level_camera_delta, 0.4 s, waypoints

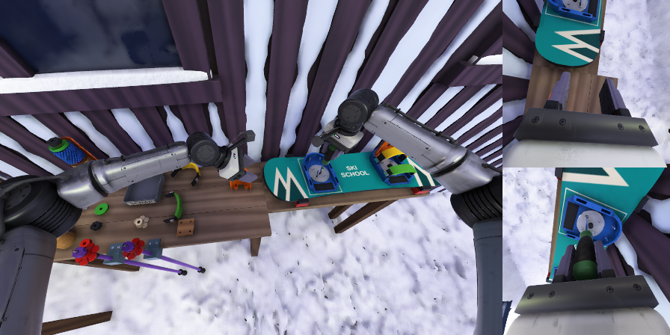R 274 441 375, 0 100 0, -60 0 80, 29. L -5 453 306, 70 71 8, 11 0 -99, 50. Base. Head -6 55. Camera 660, 0 82 57, 100 0 0

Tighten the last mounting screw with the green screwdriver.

R499481500501500500472 L500500500 B500500500
